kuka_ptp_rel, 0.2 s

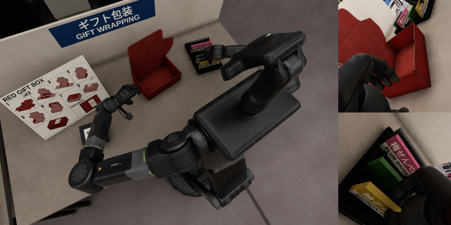R joints 38 57 -64 113 20 -84 68, 415 -330 850, -13 -25 -96, 95 -29 -5, 8, tips 15 34 125, 21 57 126, 3 57 125, -13 56 122, -28 52 109. L joints 44 63 -66 104 108 -33 -58, 427 192 905, 18 -24 -95, -33 90 -29, 45, tips 15 -17 124, 21 -77 125, 4 -77 125, -13 -78 122, -27 -79 109. Torso joints 368. Base. Camera -60 317 1818, 31 -23 -92, -57 -82 1

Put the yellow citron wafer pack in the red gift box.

R: PTP_REL {A1 1.70, A2 1.20, A3 1.67, A4 2.78, A5 2.62, A6 -2.82, A7 -1.31}
R: GRIP(0.0)
L: GRIP(45.7)
